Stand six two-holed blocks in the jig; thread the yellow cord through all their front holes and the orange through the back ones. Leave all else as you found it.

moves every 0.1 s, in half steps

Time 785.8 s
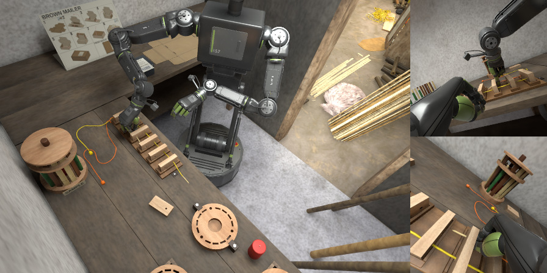C550 R442737447505600495427501431000t515538626i517552626m507543573r490541564l478539558e420671532 L488727471444577470544559568000t516459624i524450625m506450625r490459560l478460555e597708473

R502498501t500501499i500502500r500500501 L523502480
Rt500496499i499509500m499500501r500500502l501500501 L530500470
R502496501t500493499 L534500465
R502488504503500502500t500493499i499507499 L535500464
R503476502507500508500t500496500i499503500 L535502464
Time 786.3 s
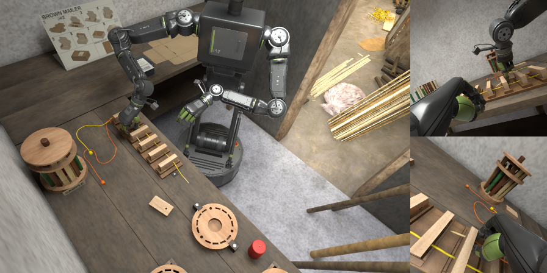C550 R442734448504600497427501432004t515533624i516561625m506543574r490540566l479539559e420670532 L496727462444577470544559568000t516459624i524450625m506450625r490459560l478460555e607705470

R505462496512500511500e503482472 L530500470
R512454491516500515500i500501500 L521500478
R523464480520500517500 L513500490
R534480468520500517500
R539498462520500517500
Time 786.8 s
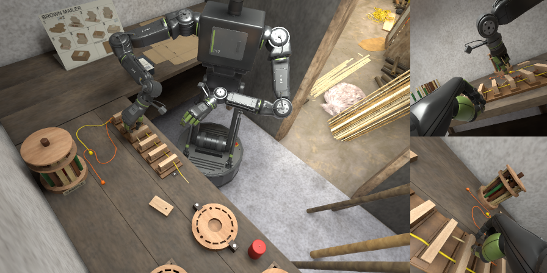C550 R446726443489599512427501432005t515532625i516561625m506543574r490540566l479539559e424669519 L500727458444577470544559568000t516459624i524450625m506450625r490459560l478460555e612703469

R536514465520500517500
R525530476518500516500
R514540488514500515500
R507542498512500511500
R504538501508500509500
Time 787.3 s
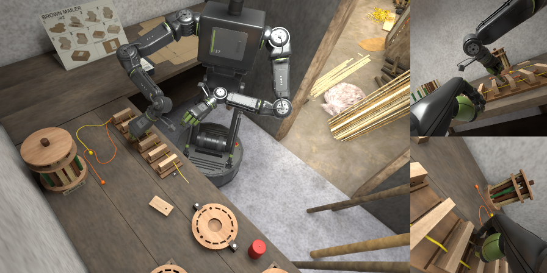C550 R450734438477594526427501432005t515532625i516561625m506543574r490540566l479539559e435673505 L500727458444577470544559568000t516459624i524450625m506450625r490459560l478460555e612703469

R503530502 L502502501
R504522501
R502512501500500500500
hold
R502502501
hold
